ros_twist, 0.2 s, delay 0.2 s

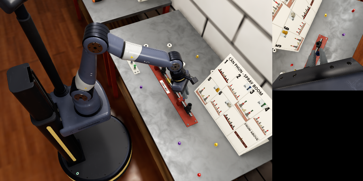R 516 -252 181, 27 -32 -91, -76 -65 0, 15. Base. Camera 57 -695 1130, 22 50 -84, 92 -40 0

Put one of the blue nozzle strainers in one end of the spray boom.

twist: {linear: {x: -0.001, y: -0.005, z: -0.002}, angular: {x: 0.03, y: -0.01, z: 0.02}}
gripper: {position: 0.010}
cmd_vel: {linear: {x: 0.000, y: 0.000}, angular: {z: 0.00}}
